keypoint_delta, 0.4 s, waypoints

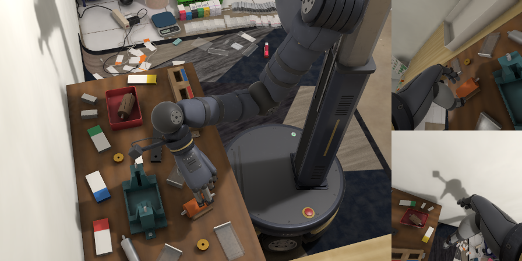R -193 626 985, 0 100 0, -100 0 -1, 96, tips 15 -12 123, 21 106 124, 4 106 125, -13 107 122, -28 104 102. L -3 954 556, 12 99 9, -53 -1 85, 46, tips 15 -16 124, 24 -77 126, 6 -77 126, -10 -41 66, -21 -40 60. Camera 1029, 0 79 62, 100 1 0

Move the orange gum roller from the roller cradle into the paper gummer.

R500500500 L505508494500500493499499504t500500500i500500500l499500500
